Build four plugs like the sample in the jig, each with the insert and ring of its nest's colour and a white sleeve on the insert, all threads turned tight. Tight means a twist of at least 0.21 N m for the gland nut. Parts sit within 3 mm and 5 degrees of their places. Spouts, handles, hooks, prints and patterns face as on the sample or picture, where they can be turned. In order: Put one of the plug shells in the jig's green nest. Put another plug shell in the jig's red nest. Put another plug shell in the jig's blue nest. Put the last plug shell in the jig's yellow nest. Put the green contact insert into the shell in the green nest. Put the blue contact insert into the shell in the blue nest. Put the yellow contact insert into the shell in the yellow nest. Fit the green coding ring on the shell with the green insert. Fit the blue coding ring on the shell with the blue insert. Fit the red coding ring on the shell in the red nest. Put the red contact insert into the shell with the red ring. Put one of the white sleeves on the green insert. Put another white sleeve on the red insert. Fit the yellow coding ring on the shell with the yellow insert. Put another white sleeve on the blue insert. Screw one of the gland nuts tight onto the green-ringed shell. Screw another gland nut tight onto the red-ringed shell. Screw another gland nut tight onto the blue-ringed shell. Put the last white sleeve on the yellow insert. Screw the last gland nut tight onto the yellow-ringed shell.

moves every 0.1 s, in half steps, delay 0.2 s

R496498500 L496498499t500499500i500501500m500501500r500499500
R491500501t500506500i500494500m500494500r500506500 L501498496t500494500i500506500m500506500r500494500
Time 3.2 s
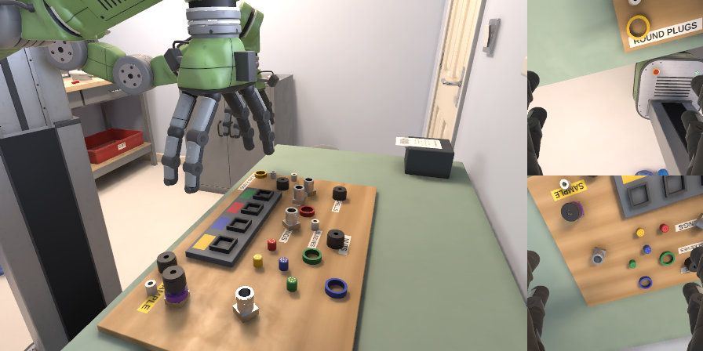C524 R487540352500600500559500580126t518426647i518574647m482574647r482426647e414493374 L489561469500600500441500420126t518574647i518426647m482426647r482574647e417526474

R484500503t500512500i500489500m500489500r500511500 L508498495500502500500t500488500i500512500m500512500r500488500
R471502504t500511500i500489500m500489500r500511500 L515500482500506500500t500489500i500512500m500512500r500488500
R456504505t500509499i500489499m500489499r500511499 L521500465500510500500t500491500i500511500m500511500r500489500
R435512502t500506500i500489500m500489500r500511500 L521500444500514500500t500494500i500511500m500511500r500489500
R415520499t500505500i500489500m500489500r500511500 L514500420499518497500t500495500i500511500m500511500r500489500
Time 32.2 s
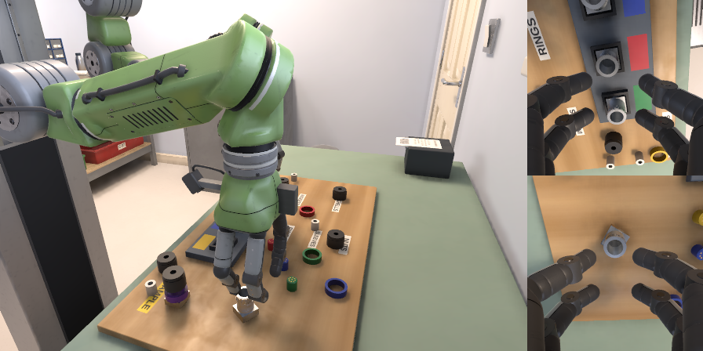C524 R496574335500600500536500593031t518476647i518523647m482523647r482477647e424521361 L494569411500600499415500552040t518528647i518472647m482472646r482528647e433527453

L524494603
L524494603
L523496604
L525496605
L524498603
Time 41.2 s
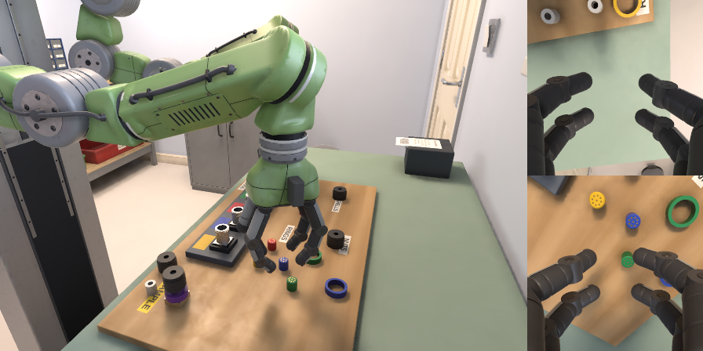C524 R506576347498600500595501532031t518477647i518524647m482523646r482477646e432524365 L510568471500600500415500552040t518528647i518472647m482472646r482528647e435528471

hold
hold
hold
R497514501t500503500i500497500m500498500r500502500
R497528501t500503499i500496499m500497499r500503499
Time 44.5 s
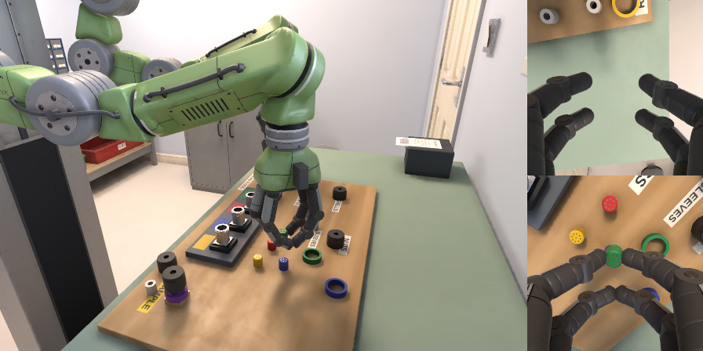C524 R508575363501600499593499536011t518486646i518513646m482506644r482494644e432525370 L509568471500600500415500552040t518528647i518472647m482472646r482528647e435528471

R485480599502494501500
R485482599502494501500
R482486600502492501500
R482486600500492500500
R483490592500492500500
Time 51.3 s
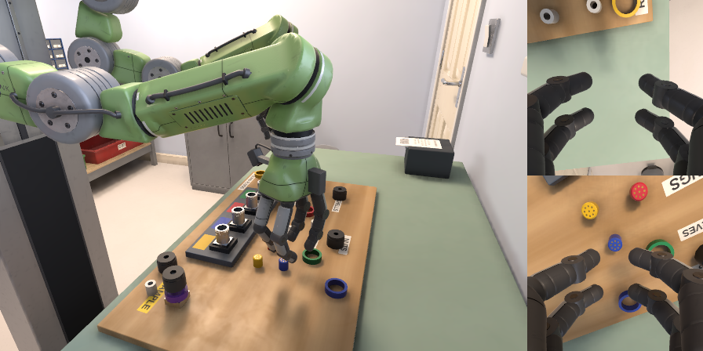C524 R510577357500600500572500569024t518480647i518520647m482520646r482480646e433524369 L509568471500600500415500552040t518528647i518472647m482472646r482528647e435528471

R498534499
R497526501
R496516500
R496508499
hold
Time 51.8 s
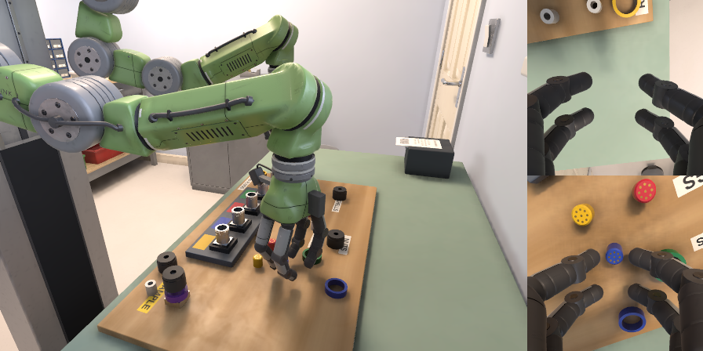C524 R510586357500600500572500569024t518480647i518520647m482520646r482480646e433527369 L509568471500600500415500552040t518528647i518472647m482472646r482528647e435528471

R498498499
hold
Rt500503500i500497500m500498500r500502500
Rt500505500i500495500m500496500r500504500
Ri500495500
Rt500505500i500494500m500496500r500504500
Rt500504500m500496500r500504500
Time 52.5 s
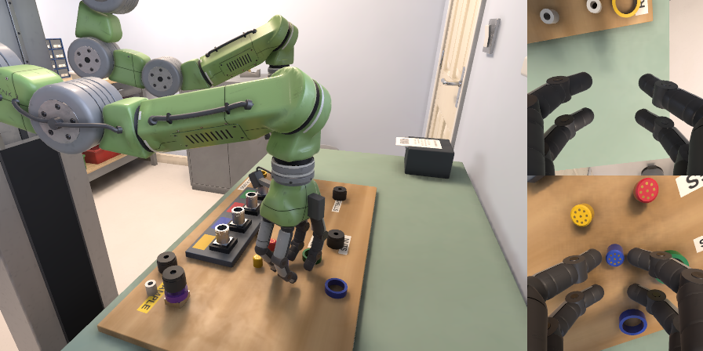C524 R510587357500600500572500569020t518482647i518518647m482518646r482482646e433528369 L509568471500600500415500552040t518528647i518472647m482472646r482528647e435528471

Rt500501500i500497499m500498500r500502500
Rt500504498i500492497m500494498r500506498
Rt500508496i500487494m500490495r500510495
R497498501t500509496i500487494m500490495r500510495
R495490502t500510497i500486495m500492497r500508497
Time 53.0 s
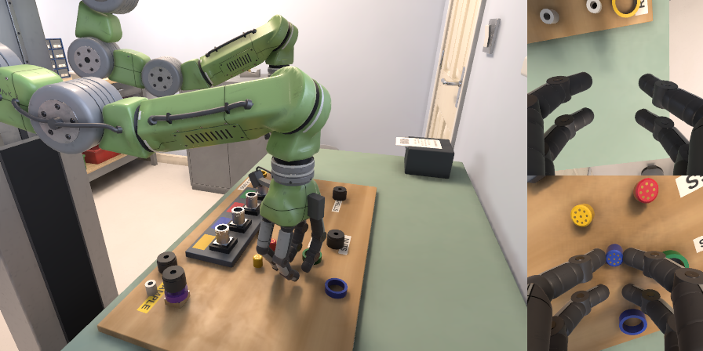C524 R510587357500600500572500569013t518485647i518514647m482513646r482487646e433528369 L509568471500600500415500552040t518528647i518472647m482472646r482528647e435528471

R491480507t500510497i500487495
R482472519
R473466533t500509496
R463458548
R455452558
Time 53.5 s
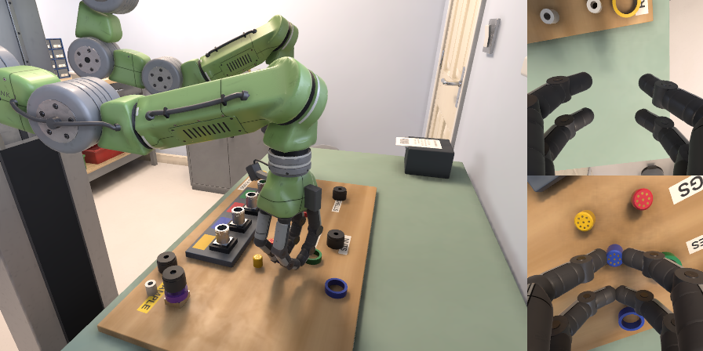C524 R508583359500600500573500569011t518487647i518513647m482506643r482494643e431528370 L509568471500600500415500552040t518528647i518472647m482472646r482528647e435528471

R449452564t500508497i500488495m500497499r500503499
R448456566i500487495m500496499r500504499
R453466559t500509496m500496498r500504498
R460476551
R470486540
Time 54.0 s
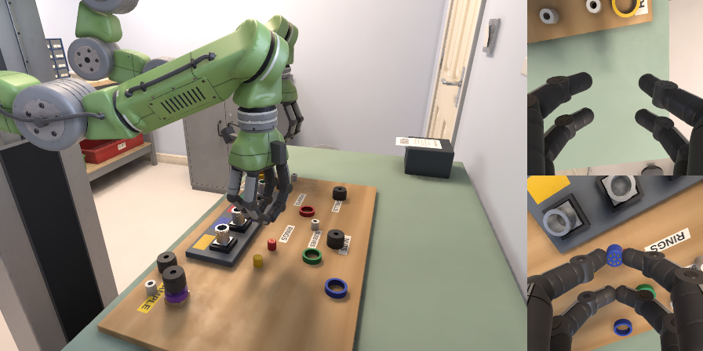C524 R497572374501600499573500569011t518487647i518513646m482506644r482493644e421529376 L509568471500600500415500552040t518528647i518472647m482472646r482528647e435528471

R477494528
R486498514
hold
R498500499502500501500i500486494
hold
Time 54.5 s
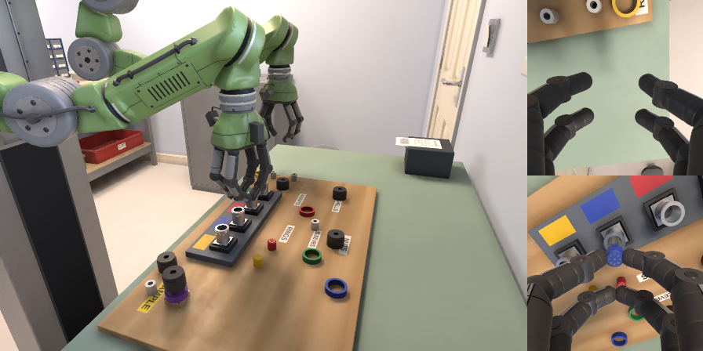C524 R490568383501600499573500569011t518487646i518513647m482506643r482494643e416529380 L509568471500600500415500552040t518528647i518472647m482472646r482528647e435528471

hold
R496508499
R496518499
R496520499
R498518499
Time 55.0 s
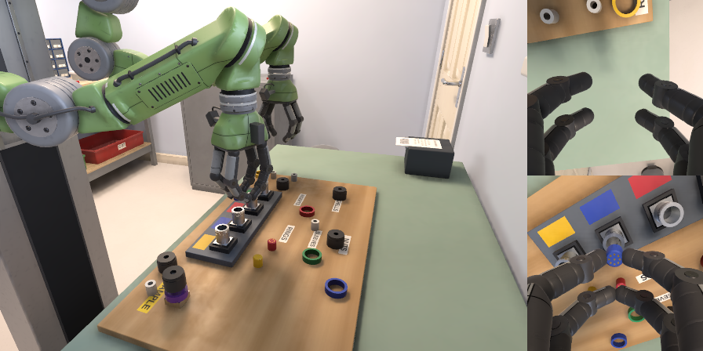C524 R490569383500600500573500569011t518487646i518513646m482506643r482494643e416529380 L509568471500600500415500552040t518528647i518472647m482472646r482528647e435528471

R498514499
R498510499
R496510499
R496512499
R498508499
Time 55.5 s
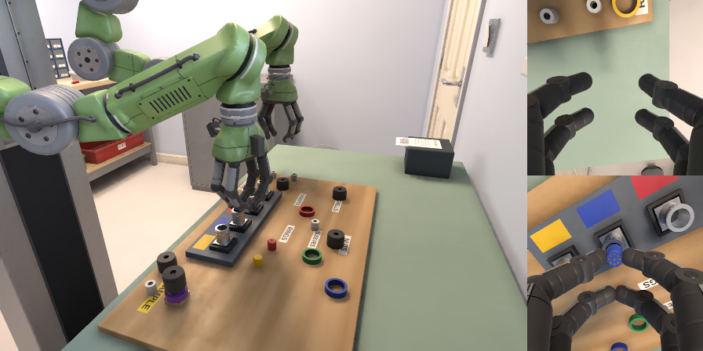C524 R490574383500600500573500569011t518487646i518513646m482506643r482494643e415532380 L509568471500600500415500552040t518528647i518472647m482472646r482528647e435528471

hold
hold
Rt500507498i500490497m500497499r500503499
R496500499500502500500t500502499i500497499m500499500r500501500
R496500499500504500500t500499500i500501500m500501500r500499500
